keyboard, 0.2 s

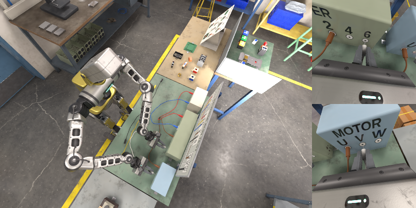R 22 1091 15, 72 59 -37, -46 0 -89, 12. L 109 1090 185, 72 59 -37, -46 0 -89, 12. Base. Camera 1154, 5 90 43, 100 -5 0

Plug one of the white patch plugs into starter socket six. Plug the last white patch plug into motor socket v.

R> d4 s1 x12 L> d3 s3 x12
